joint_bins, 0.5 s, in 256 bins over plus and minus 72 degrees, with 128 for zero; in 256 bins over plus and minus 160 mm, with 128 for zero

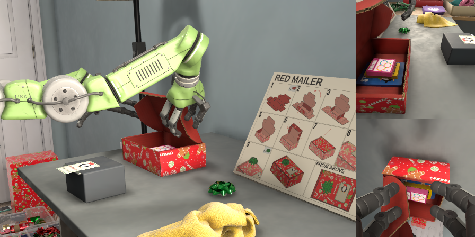R joints 13 4 70 41 86 -137 -135, 590 -175 906, 18 51 -84, -97 -5 -24, 40, tips 18 -28 147, 18 28 146, -18 28 147, -18 -28 146. L joints 20 -13 74 37 122 -138 54, 503 110 896, 5 -93 -38, -100 -6 0, 126, tips 19 101 127, 18 -103 128, -18 -101 129, -18 100 130. Torso joints 616. Base. Camera -38 -1281 1169, 48 86 -19, 87 -49 -5

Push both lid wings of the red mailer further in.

124 120 131 134 126 130 130 80 128 128 128 128 128 128 128 128 128 128 128 128 124 121 129 135 124 134 125 255 128 128 128 128 129 128 128 128 128 128 128 128 128 128 128 128
